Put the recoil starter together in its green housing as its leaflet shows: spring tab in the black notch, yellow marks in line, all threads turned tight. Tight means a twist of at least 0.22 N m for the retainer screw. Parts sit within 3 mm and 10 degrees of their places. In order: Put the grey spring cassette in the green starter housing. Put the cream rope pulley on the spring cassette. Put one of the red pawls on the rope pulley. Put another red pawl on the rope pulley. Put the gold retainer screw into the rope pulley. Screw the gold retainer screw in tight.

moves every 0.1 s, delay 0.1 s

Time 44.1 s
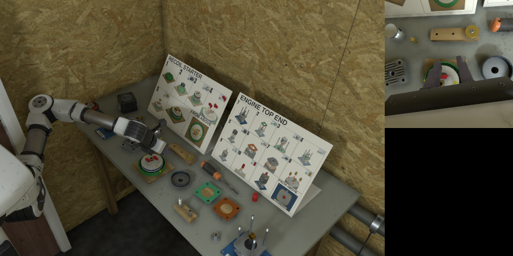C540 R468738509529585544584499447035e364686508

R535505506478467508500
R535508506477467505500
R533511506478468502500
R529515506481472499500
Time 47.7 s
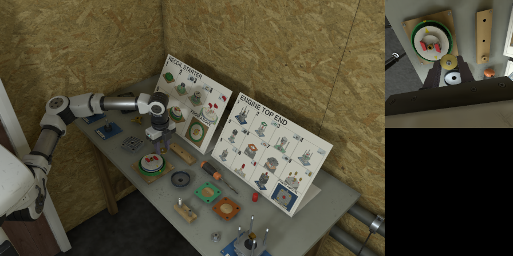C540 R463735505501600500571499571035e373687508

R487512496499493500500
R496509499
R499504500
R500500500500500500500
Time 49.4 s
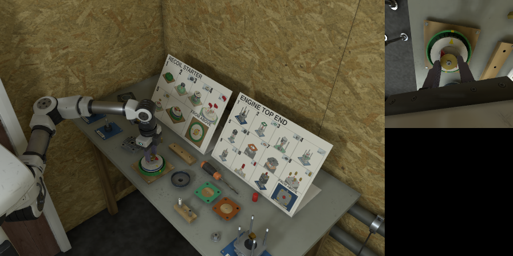C540 R453743504500600500545500589035e363689509

hold
R500502500
R500505500500504500500
R500504500500524500500
R500503500500547500500
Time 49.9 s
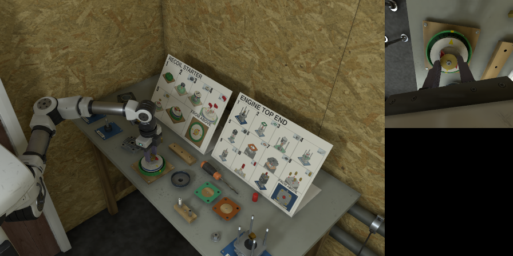C540 R453743504500600500550500587035e363689510

R500503500500559500500
R500503500500561500500
R500503500500562500500e500516503
R501503500500562500500
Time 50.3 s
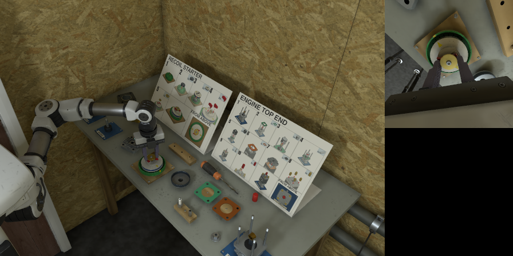C540 R453743504500600500597500523035e364693510

R501503500500562500500
R501503500500562499500
R501502500500562499500
R501502500500562500500
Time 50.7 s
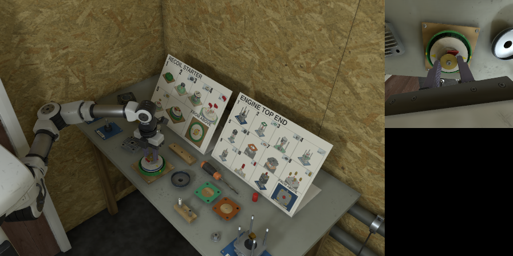C540 R453743504500600500580500440035e364697511

R501502500500562500500e503511501
R501502500500562499500
R501503500499562499500e497497500
R501503500500562500500
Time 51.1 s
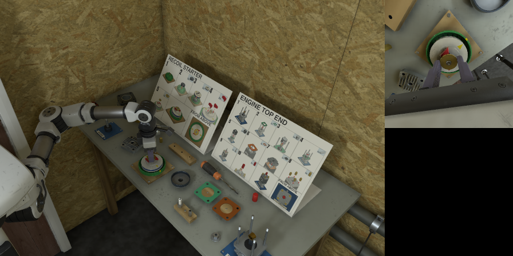C540 R453743504500600500506500400035e365701511

R501503500500561500500
R501502500500561500500
R501502499499562500500
R501502499500562500500e501495499
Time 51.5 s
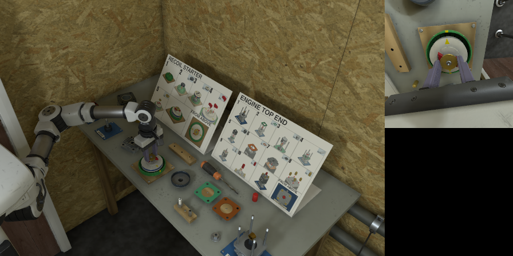C540 R453744504500600501427500431035e365700511

R501502499500562500500
R501502499500561500500
R501502499499561500500
R501502499499562500500
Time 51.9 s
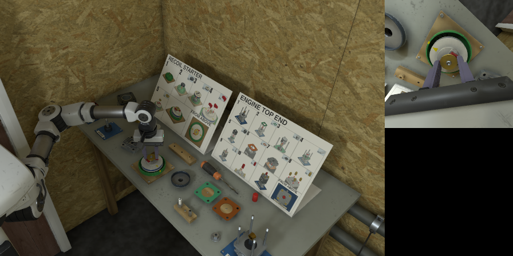C540 R453744504500600501401500511035e365700511

R501502499500562500500e502503500
R501503499500562500500e499491499
R501503499500562500500
R500503499500558500510
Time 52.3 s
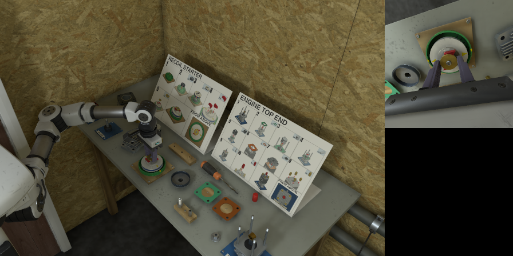C540 R453744504500600500445500584035e365700511

R500503499500537500507
R500502500500515500500
hold
R500500500500496500500
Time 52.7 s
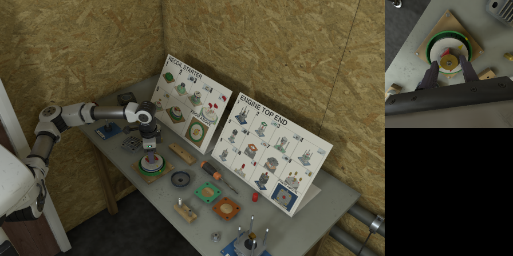C540 R453744504500600500487500599042e365701511

R500498500499475500500
R500497500499454500500
R500498500500442500500
R500499500500439500500
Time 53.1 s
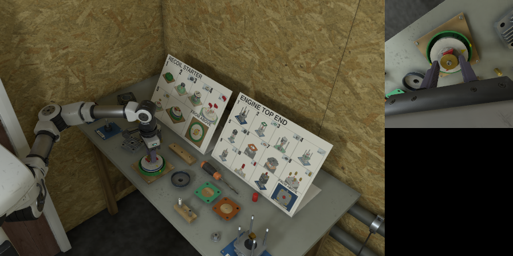C540 R453744504500600500446500584042e365699511

R500500500500438500500
R500500500500439500500
R500500500500439500500
R500500500499439500500
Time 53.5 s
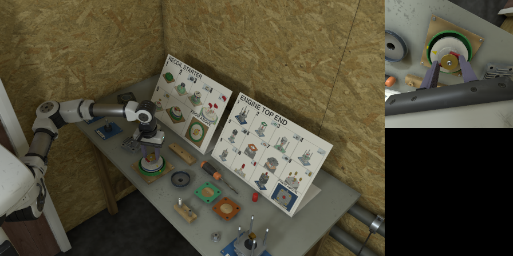C540 R453744504500600500401500513042e364695511

R500500500499439500500
R500500500500439500500
R500500500500439500500
R500500500500439500500
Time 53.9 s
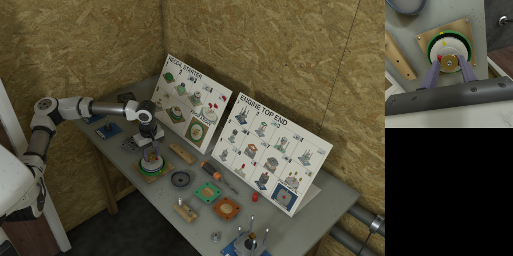C540 R453743504500600500427500432042e364690510

R500500500500439500500
R500500499500439500500
R500500500500439500500
R500500500499439500500e500491497
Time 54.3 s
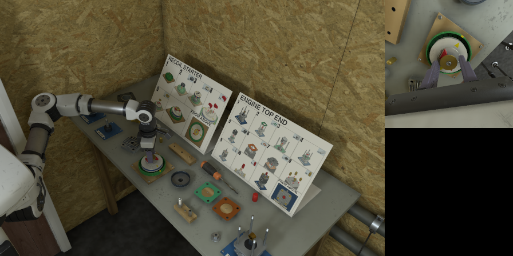C540 R453744504500600500505500400042e363684508

R500500500500439500500e500499500
R500500500500439500500
R500500500500439500500e500503501
R500500500500439500500
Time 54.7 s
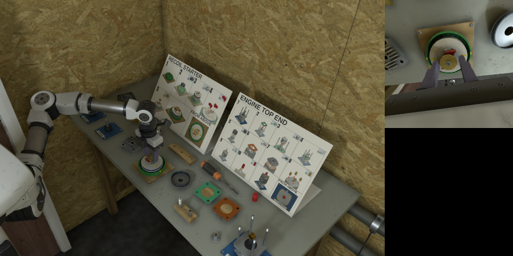C540 R453743504500600500580500440042e363681507

R500500500500439500500e500501500
R500499500500439500500e500503501
R500500500500439500500
R500500500500438500500e500502501
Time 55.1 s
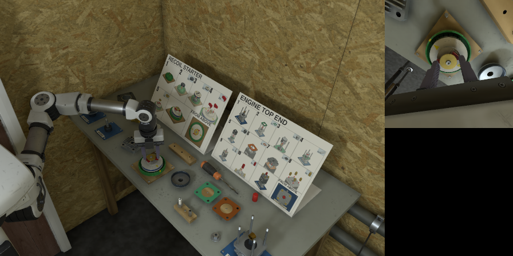C540 R453743504500600500597500522042e363682507

R500500500500438500500
R500501500499443500500e500495498
R499500501500463501500
hold
